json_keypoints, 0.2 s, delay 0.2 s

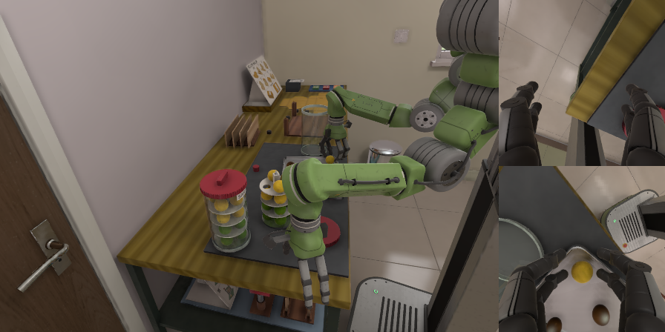R 411 -229 45, 0 1 -100, -88 48 1, 46, tips 18 -31 147, 18 31 147, -18 31 147, -18 -31 146. L 319 436 88, 0 0 -100, 64 -76 0, 126, tips 18 74 147, 18 -74 147, -18 -74 147, -18 74 147. Base. Camera 184 861 632, 45 -74 -50, -88 -47 -8
{"right": {"points": [411.3, -229.5, 165.1, 439.7, -244.5, 44.9, 382.0, -213.2, 45.2], "thumb": [18.4, -30.7, 146.6], "index": [18.4, 30.9, 146.6], "middle": [-18.4, 31.2, 146.5], "ring": [-18.4, -30.8, 146.4]}, "left": {"points": [318.3, 436.4, 208.3, 365.8, 380.2, 88.6, 271.6, 491.9, 87.9], "thumb": [18.4, 74.0, 146.6], "index": [18.4, -74.1, 146.5], "middle": [-18.4, -74.1, 146.5], "ring": [-18.4, 74.1, 146.5]}, "base": [0.0, 0.0, 0.000]}

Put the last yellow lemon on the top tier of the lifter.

{"right": {"points": [410.4, -229.5, 161.6, 439.3, -244.5, 41.5, 381.5, -213.2, 41.7], "thumb": [18.4, -30.8, 146.6], "index": [18.4, 31.0, 146.5], "middle": [-18.4, 31.0, 146.4], "ring": [-18.4, -30.1, 146.4]}, "left": {"points": [318.2, 436.5, 208.3, 365.7, 380.2, 88.6, 271.5, 491.9, 87.9]}}
